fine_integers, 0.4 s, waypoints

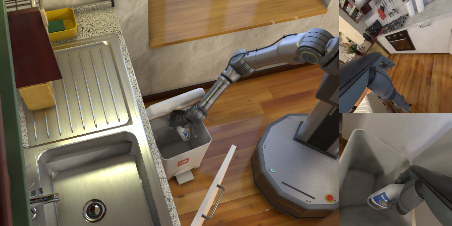R 249 -700 375, -36 4 -93, 38 -91 -18, 39, tips 19 22 148, 24 79 149, 5 80 148, -15 77 144, -33 98 130. L 444 405 1194, 0 0 -100, -100 0 0, 114, tips 18 13 147, 25 -124 148, 5 -124 149, -15 -125 145, -33 -123 122. Camera 1197 -324 2241, -46 -22 -86, -48 88 4
24875,-70024,37486,-29116,-6246,5233,3926,1878,2223,14797,2441,7888,14937,492,7970,14844,-1487,7709,14425,-3288,9836,13024,44393,40529,119450,22220,-22202,-20,11420,1790,1258,14701,2510,-12407,14843,476,-12448,14911,-1494,-12527,14466,-3344,-12295,12239

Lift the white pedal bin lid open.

24412,-69332,28688,-28920,-7741,3682,2450,1689,5226,13997,2444,6331,14420,519,7082,14507,-1470,7295,14325,-3301,9843,13023,44411,40560,119431,22223,-22204,-7,11420,1790,1258,14702,2510,-12407,14843,476,-12447,14911,-1495,-12527,14466,-3344,-12295,12239
